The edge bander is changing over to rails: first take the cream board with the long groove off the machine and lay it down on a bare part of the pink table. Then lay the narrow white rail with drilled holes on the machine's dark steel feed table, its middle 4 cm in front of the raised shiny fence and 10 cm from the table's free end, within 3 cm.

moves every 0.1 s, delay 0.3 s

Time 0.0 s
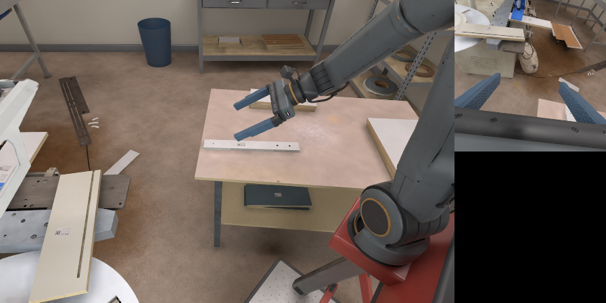C544 R508640419419558503499493600128e587521348

hold
R496501499501499499500
R489504496503496497500
R480507493505493495500
R472509490507490492500
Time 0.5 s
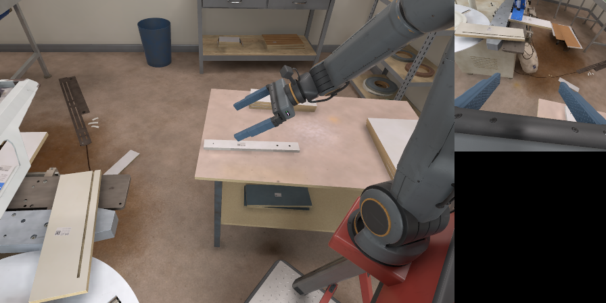C544 R508640419419559503499493600128e587521348

R467511487509488491500
R465511487509488491500
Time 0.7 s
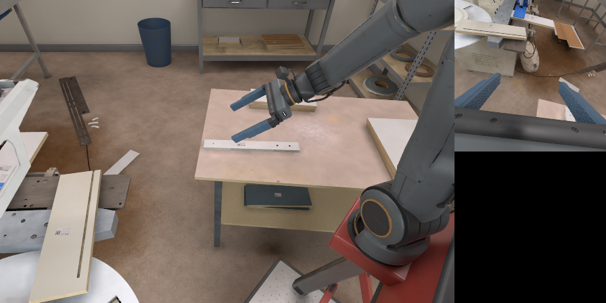C544 R504641418421561502495490599128e587521348

R464512487509487490500
R463512487509487490500
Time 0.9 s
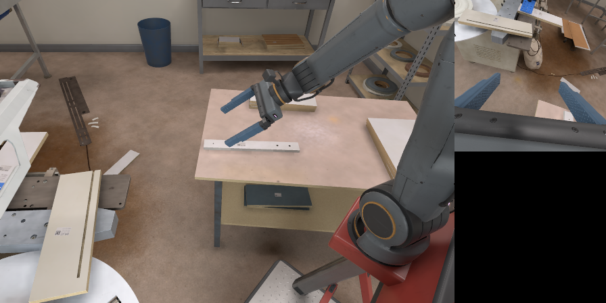C544 R498643416425566499486485598128e585521349

R463512487510487490500
R464512488510487490500
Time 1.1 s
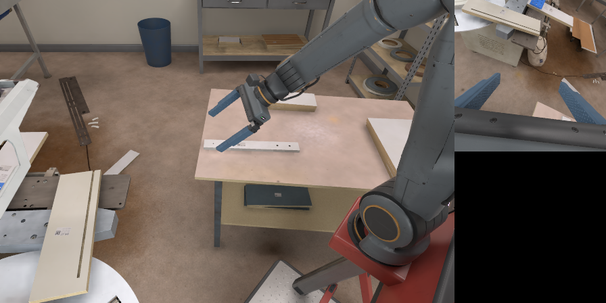C544 R490646413430571497475480595128e582522350

R464511488509487490500
R464511488509487491500
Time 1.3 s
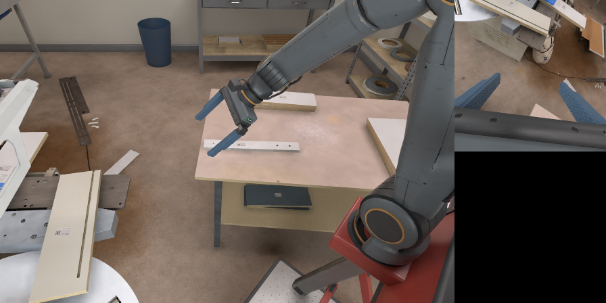C544 R482649410436577495464476590128e578523352

R464511486509486491500
R464512486509486492500
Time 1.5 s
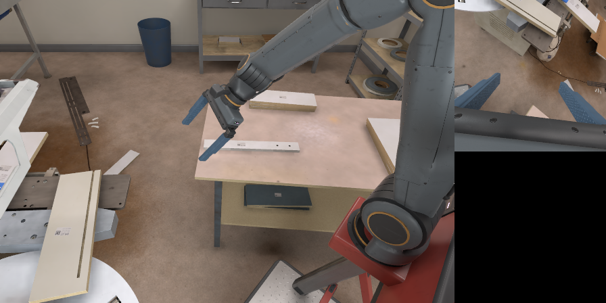C544 R476651408441581495456473586128e573524354

R462512484508485492500
R462512483507484493500
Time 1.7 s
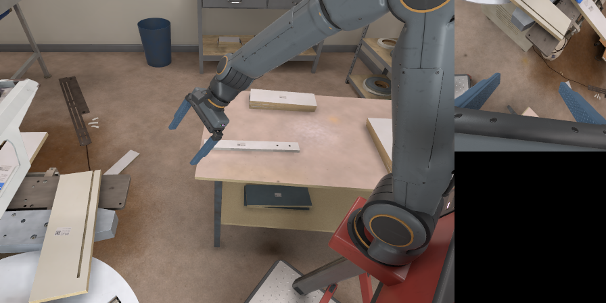C544 R468653405448585495445471579128e567525356

R461512481506483494500
R462512480505483496500
